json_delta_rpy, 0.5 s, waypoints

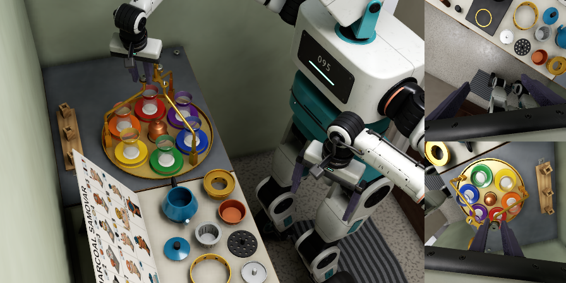R 495 -330 273, -17 -18 -97, 74 -67 0, 28. L 300 240 259, 0 0 -100, 43 -90 0, 128. Base. Camera 957 722 1352, -36 -53 -76, -86 51 5

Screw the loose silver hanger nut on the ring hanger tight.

{"right": {"position": {"x": 0.3, "y": -1.5, "z": 0.1}, "rotation": {"roll": 0.0, "pitch": 0.0, "yaw": -11.3}, "grip": 0.00}, "left": {"position": {"x": 0.0, "y": -0.1, "z": -0.2}}}
